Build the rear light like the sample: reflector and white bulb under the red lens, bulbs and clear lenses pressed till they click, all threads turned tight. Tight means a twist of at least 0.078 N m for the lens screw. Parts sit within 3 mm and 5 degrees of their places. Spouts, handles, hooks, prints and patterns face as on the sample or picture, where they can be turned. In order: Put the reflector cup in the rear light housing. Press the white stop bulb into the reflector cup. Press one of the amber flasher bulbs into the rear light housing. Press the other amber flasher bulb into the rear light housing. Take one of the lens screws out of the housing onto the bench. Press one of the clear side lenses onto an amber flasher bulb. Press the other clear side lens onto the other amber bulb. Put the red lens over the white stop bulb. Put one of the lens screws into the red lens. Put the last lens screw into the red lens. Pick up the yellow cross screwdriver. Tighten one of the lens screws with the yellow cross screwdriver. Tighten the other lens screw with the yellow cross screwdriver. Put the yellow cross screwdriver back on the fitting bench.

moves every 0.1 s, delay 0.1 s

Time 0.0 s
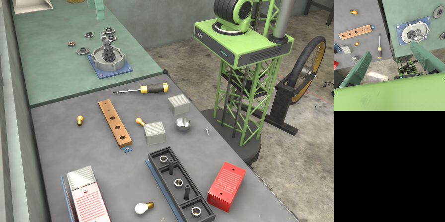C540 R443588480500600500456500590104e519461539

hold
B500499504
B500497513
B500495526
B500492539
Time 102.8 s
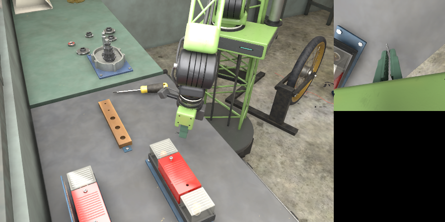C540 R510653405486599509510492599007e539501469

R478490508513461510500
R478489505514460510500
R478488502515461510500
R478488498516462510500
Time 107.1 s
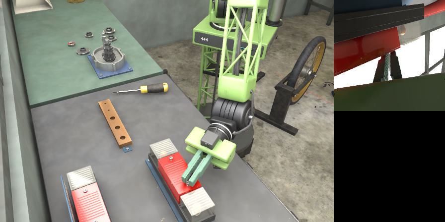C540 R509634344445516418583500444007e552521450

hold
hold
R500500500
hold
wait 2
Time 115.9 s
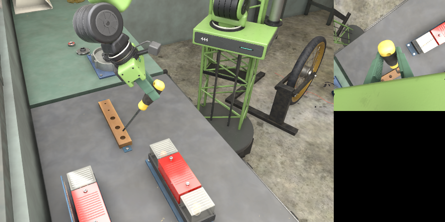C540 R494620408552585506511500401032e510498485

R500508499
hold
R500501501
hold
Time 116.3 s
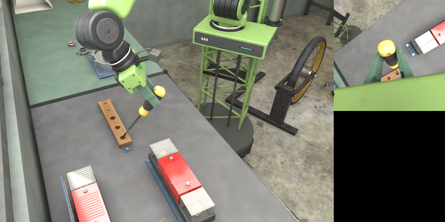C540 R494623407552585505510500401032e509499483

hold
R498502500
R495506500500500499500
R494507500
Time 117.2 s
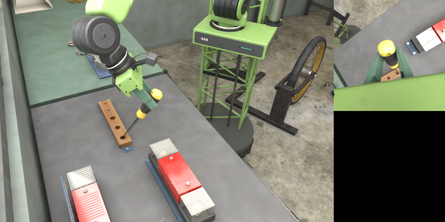C540 R492626407552585505510500401032e507501482

R493496499500500505500
R488494499499500508500
R483493498498500511500
R482491498499500511500
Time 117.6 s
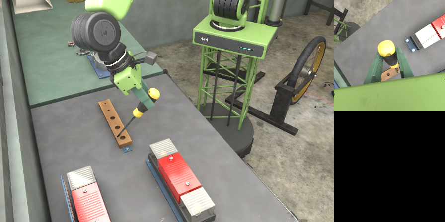C540 R489624407545589505510500401032e509499484

R480493498499500512500
R480494498499500513500
R480494498499500513500
R479494497499500512500
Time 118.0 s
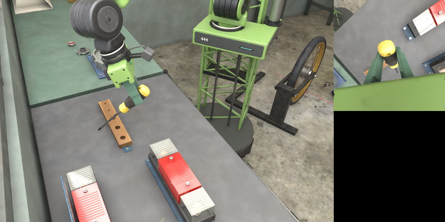C540 R481621406531595503510500401032e511496486

R478496498499500512500
R478497498498500512500
R480498498498500512500
R482499498499500511500
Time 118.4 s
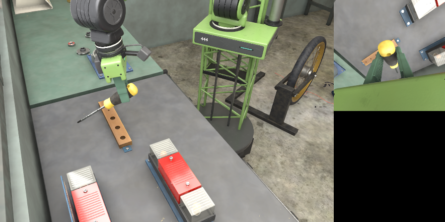C540 R472619405513599501510500401032e513494488

R487499498499500508500
R491499499500500505500
R495499500500500503500
hold
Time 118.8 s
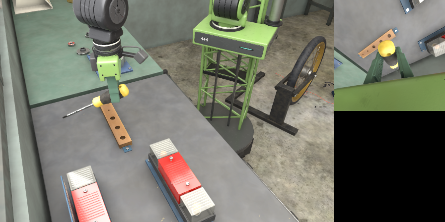C540 R465619404501600500510500401032e514493488

hold
R500496500
R501491500
R504488500
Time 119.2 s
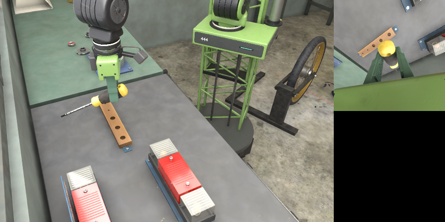C540 R465618404500600500510500401032e514493489

R508490501500500499500
R516497502501500496500
R523502503501500491500
R526500502502500483500
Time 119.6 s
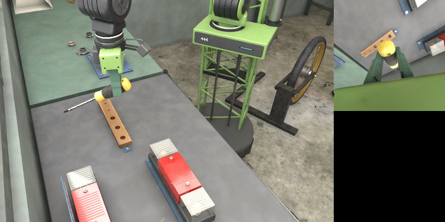C540 R469614405503600500510500401032e516490490

R525495502502500475500
R522494502503500471500
R519496502503500471500
R518500502503500474500
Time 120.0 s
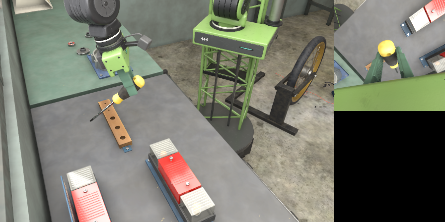C540 R481613406539592504510500401032e507497487

R517505502502500477500
R515510502501500485500
R511514501501500493500
R507514501
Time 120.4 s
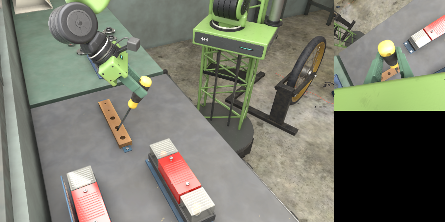C540 R487615407562578506510500401032e502503484

R502512500
R500506501
hold
hold
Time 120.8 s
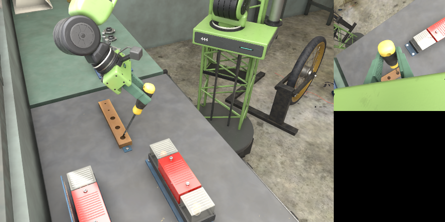C540 R489620407563577507510500401032e501505482

hold
R497504499
R495508499
R496508499
R498504500
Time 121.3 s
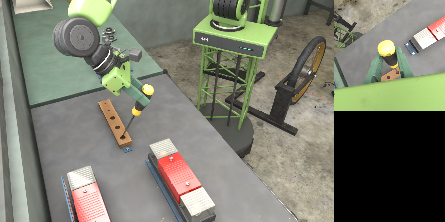C540 R488622407563577507510500401032e500507481

R499502500499500501500
hold
R499499500500500502500
R496498499500500504500
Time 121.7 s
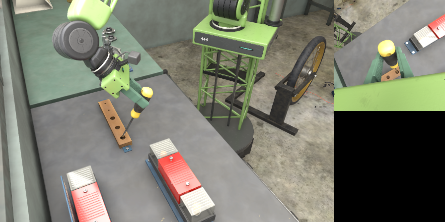C540 R487623407563578507510500401032e500507481

R492498499499500508500
R487497498498500512500
R483496497497500516500
R482496497496499518500
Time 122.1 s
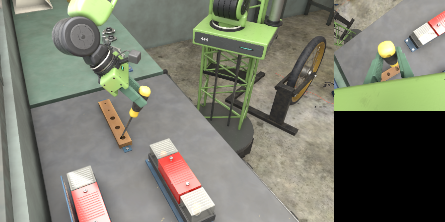C540 R484622406555583506510501400033e503504483

R483495498497499517500
R482496498498500516500
R481497497498500516500
R482496498498500517500
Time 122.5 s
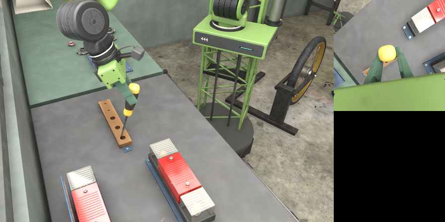C540 R477621406537593504511500401032e506499485

R482497497498500517500
R482498497498500516500
R484499498497500515500
R485499498498500513500
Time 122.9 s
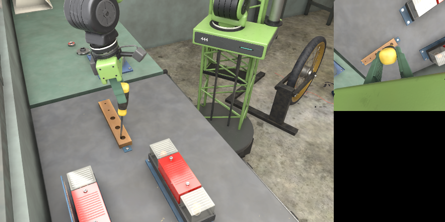C540 R469620405513599502510501401032e512494488

R489499499498500510500
R493500499499500507500
R496499500499500505500
hold
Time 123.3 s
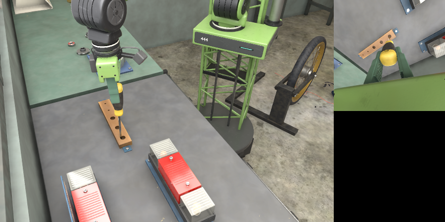C540 R466619404502600501510500401032e513494488

hold
hold
R498500499
R496500499
R495500499
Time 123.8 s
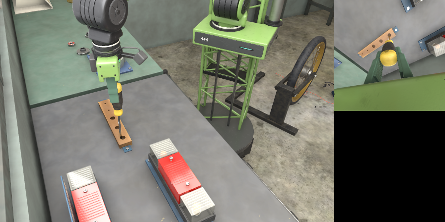C540 R465619404501600501511500401031e513493488

R495500500
R496500500
hold
R498500500500500502490
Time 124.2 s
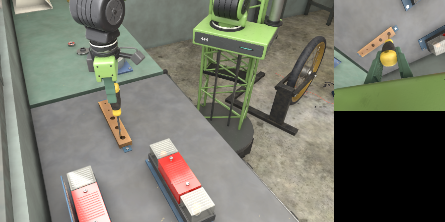C540 R464619404501600500511500401031e513494488

R499500500
hold
R499500500499500501500
hold
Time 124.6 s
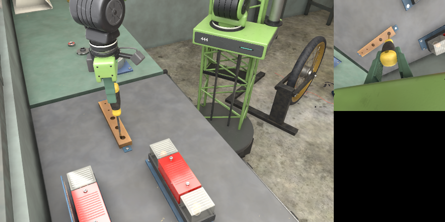C540 R464619404501600501511501401031e513494488

R501499500
R504498500
hold
hold
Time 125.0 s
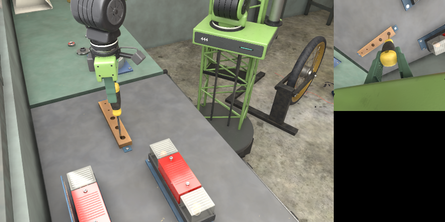C540 R464619404500600500511500401031e514493488

hold
hold
R502497500
R503495500
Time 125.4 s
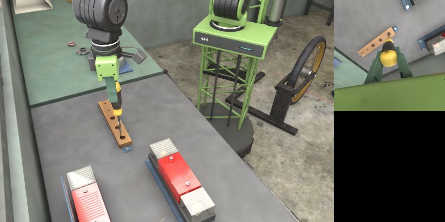C540 R464619404500600500511500401031e514493488

R502490500
R501486500
R502478498500499500500
R505470494500497500500
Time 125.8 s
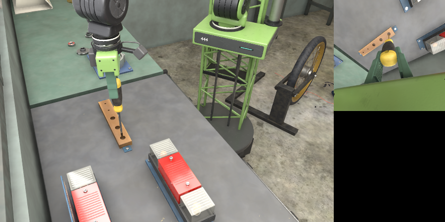C540 R465615404500600500511500401031e515491490

R512466485500493500500
R519468476500488500500
R526477467500483500500
R530486462500479500500
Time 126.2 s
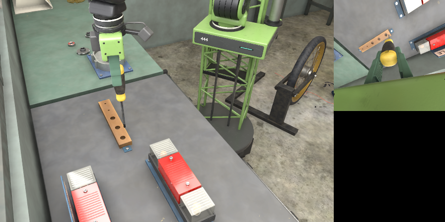C540 R470601398500600500521500402031e520489490

R532492460500477500500
R533494460500476500500
R532495460500476500500
R532495460500477500500
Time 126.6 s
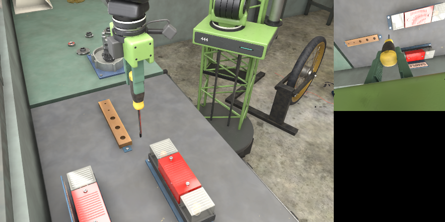C540 R484596381500600500553500415031e527494481

R533495460499477500500
R533495460499477499500
R532495461500480499500
R531495462500484500500
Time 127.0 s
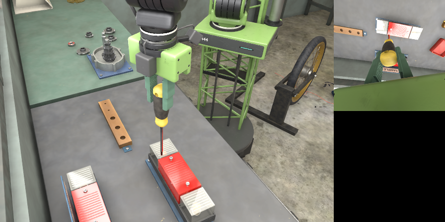C540 R500594361500600500581500442031e535505467

R527498468499489500500
R520501476499495500500
R511506485500498500500
R505510494
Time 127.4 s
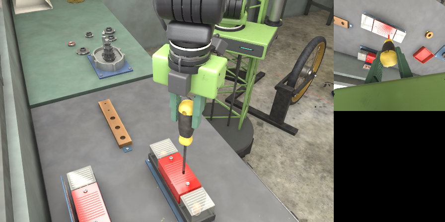C540 R510593348500600500589500454031e539513459

R501508499
R500503501
R500501500
hold
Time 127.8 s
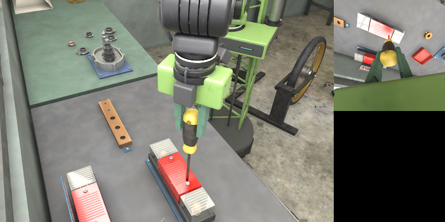C540 R511596348500600500589500454031e539513458

hold
hold
R501501500
R501503500
R501505500
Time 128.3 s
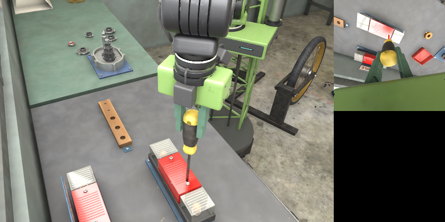C540 R511597348500600500589500454031e539514458

R500506500500503500500
R500504501500517500500
R499502501500532500500
R498502501500539500500
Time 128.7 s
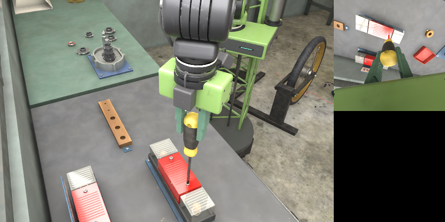C540 R511598348500600500583500445031e539514458

R498502501500541500500
R499502501500541500500
R499502501500541500500
R499502501501541500500
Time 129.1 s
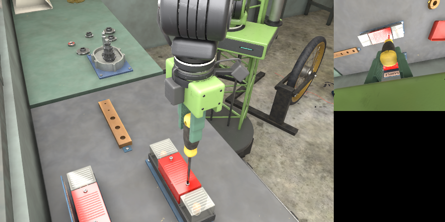C540 R511598348500600499538499407031e539513458

R499502501500541500500
R500502502500542500500
R500502502500542500500
R500502501500541500500
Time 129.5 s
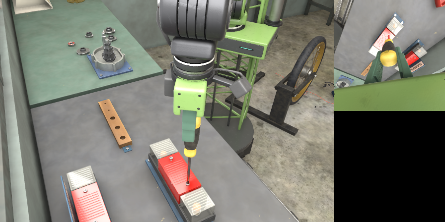C540 R511598349500600500477500403031e539513459

R500502501501541500500
R501502501500541500500
R501502501500541500500
R501502501500541500500
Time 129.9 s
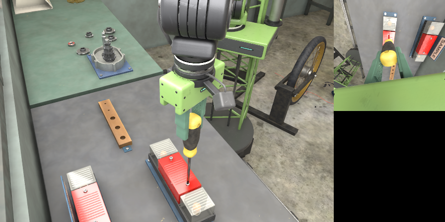C540 R511598349500600500420500440031e539512459

R501502501500541499500
R501502501500541500500
R501502500500541500500
R501502500500540500500
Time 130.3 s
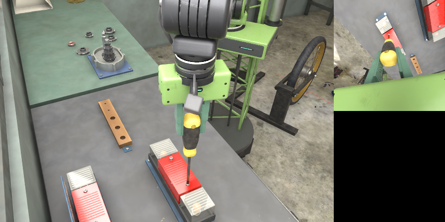C540 R511598350500600500400500498031e540511460

R501502500500540500500
R501502500500541500500
R501502499500541500500
R501502499500540500500
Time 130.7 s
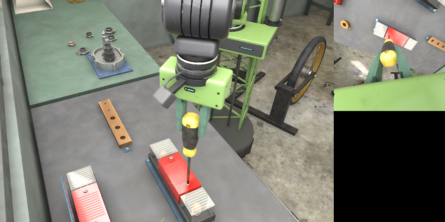C540 R512598350500600500417500556031e540511459

R501502499500540500500
R501502499500541500500
R501502499500541500500
R501502498500541500500
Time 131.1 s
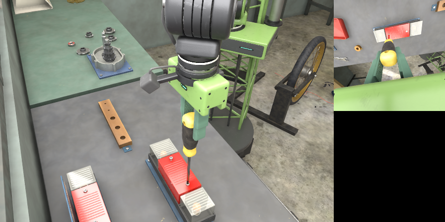C540 R512598349500600500465500594031e540512459

R500502498500540500500
R500502498500540500500
R500502499500541500500
R500502499500541500500
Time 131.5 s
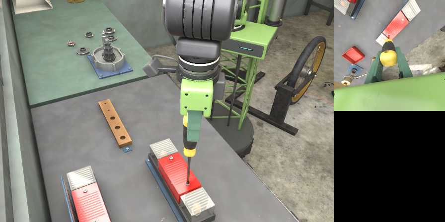C540 R513598349500600500525500597031e540512459

R499502498500540500500
R499502498501540500500
R499502498500541500500
R499501499500541500500
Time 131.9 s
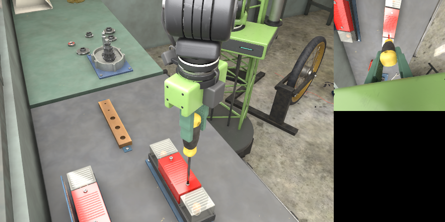C540 R512598348501600500571500570031e540513458

R499501499500541500500
R499501499500540500500
R499501500500535501500
R499498500500520500500
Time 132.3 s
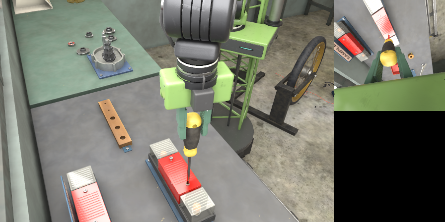C540 R512598348500600500599500515031e540513458

R500496500500501500500
R501496501500481500500
R502498501500466500500
R501500500500461500500
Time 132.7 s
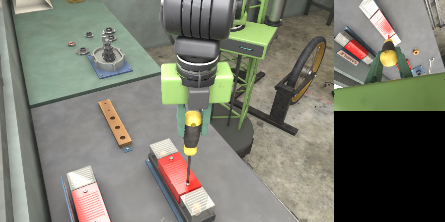C540 R512597348500600500598500518031e540513458

R501500501500461500500
R501499501500461500500
R500499501500460500500
R500500501500460500500
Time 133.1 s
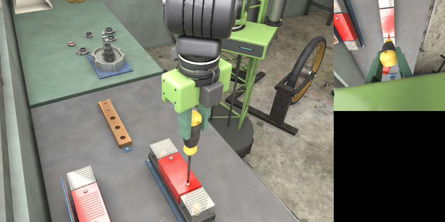C540 R512597348500600500571500570031e540513458

R501500502500460500500
R501500502500461500500
R500500501500461500500
R499500501500460500500
